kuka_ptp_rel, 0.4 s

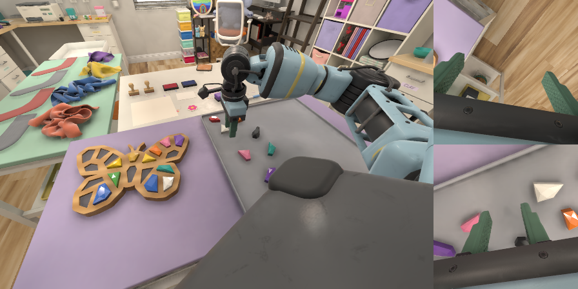R joints 109 68 -70 111 -92 98 -19, 475 -374 73, 1 0 -100, 86 -50 1, 42. L joints 15 126 40 110 128 -94 39, 414 336 286, 0 0 -100, 0 100 0, 110. Torso joints 328. Base. Head -43 46. Camera 198 -55 429, 51 -47 -72, -68 -73 0

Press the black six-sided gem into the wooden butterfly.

R: PTP_REL {A1 -2.75, A2 10.64, A3 1.48, A4 -0.45, A5 1.76, A6 -2.57, A7 -37.90}
